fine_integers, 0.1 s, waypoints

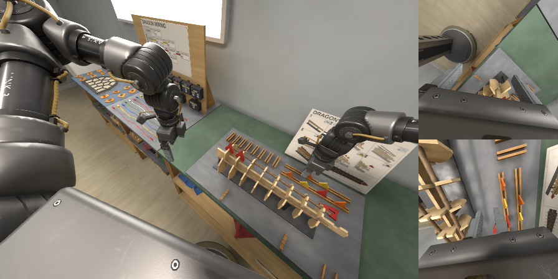R 558 -263 182, 0 0 -100, 94 -34 0, 24. L 401 260 323, 0 0 -100, 99 16 0, 110. Base. Camera 125 28 728, 63 23 -74, 34 -94 0
55825,-26344,18160,-25748,-17985,-62,2444,40059,26049,32255,20352,23922,-49,11000,0,0,0

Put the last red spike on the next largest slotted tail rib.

56325,-31653,16045,-25755,-17974,-97,2444,40145,26013,32246,20346,23874,-11,11000,0,0,-1
